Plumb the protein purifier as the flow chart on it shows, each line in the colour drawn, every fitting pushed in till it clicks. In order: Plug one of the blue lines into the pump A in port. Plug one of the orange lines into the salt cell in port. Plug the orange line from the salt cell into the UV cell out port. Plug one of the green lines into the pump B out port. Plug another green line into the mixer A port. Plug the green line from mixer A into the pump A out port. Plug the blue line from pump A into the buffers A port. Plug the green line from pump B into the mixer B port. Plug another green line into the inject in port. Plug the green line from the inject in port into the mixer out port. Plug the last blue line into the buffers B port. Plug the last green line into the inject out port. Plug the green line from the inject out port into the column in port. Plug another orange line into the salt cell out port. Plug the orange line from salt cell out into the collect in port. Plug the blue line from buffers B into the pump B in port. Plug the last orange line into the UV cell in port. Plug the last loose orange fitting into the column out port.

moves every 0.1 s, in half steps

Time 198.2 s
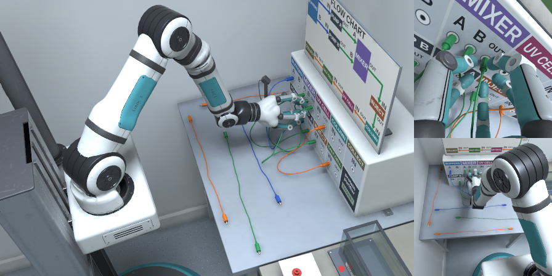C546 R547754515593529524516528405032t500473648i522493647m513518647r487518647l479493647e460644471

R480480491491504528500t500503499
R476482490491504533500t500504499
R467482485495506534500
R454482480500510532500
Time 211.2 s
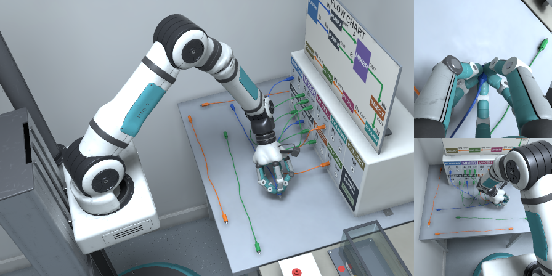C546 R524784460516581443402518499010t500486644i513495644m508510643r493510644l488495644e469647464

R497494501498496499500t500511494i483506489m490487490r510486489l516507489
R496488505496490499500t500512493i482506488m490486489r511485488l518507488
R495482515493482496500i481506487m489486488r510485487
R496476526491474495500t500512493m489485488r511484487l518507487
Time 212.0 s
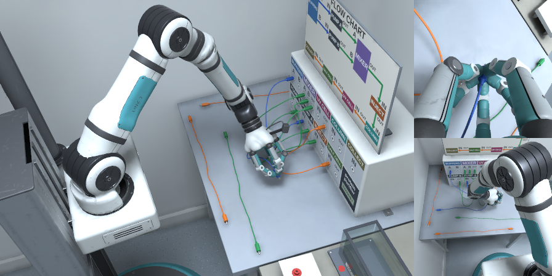C546 R524776472541573444409524465007t500488643i512496643m507509642r494509643l489496643e460643470

R498472558492466491500
R496472558493466489500
R489474558493464489500
R485474558493464489500
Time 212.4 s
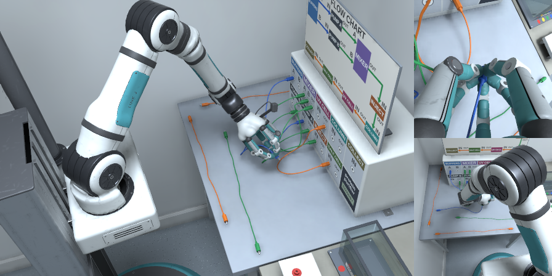C546 R523770486560566454424527441007t500488643i512496643m507509642r494509643l489496643e453641474

R485474558493464489500
R483476558493464489500
R480476559493466489500
R480476561493466489500
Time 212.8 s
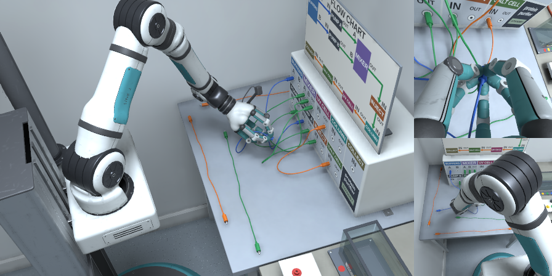C546 R520764500575558468445529422007t500488643i512496643m507509642r494509643l489496643e446639477

R487476565496464488500
R497476566496464486500
R511478569497466484500
R527480572499468483500
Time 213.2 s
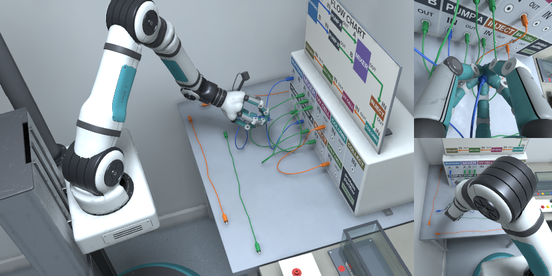C546 R520759516587549488471530409007t500488643i512496643m507509642r494509643l489496643e442640480

R541482575500468481500
R549484575501468479500i477508482r512481484l522508483
R553486570503470480500t500515490m486482483r513481483
R551488561502472482500
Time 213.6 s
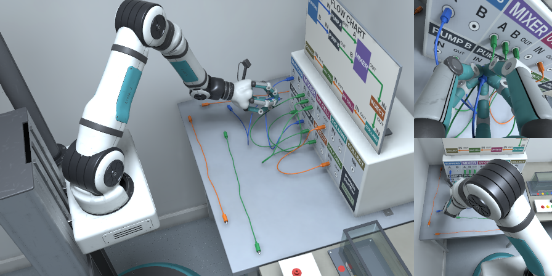C546 R530756534593535509497532405007t500488643i512496643m507509642r494509643l489496643e446645483

R549494544499476483500
R544498525499478485500
R532500511499484489500
R520500503498490493500
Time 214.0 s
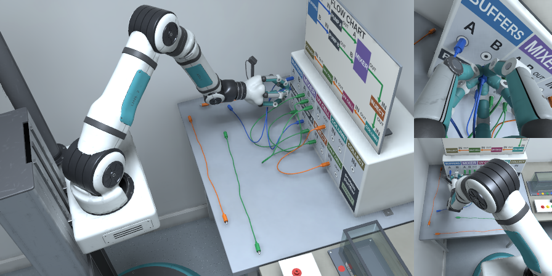C546 R540755541594526523515530406007t500488643i512496643m507509642r494509643l489496643e452651484

R509500499
R503498497
hold
hold
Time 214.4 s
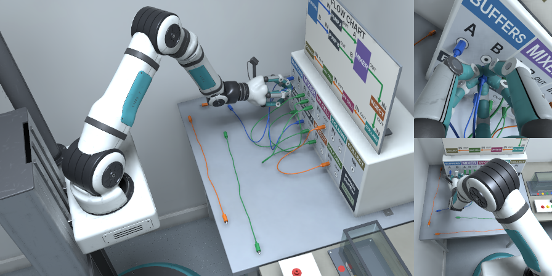C546 R541755542594524525517529406007t500488643i512496643m507509642r494509643l489496643e453652484

hold
hold
hold
R499496497
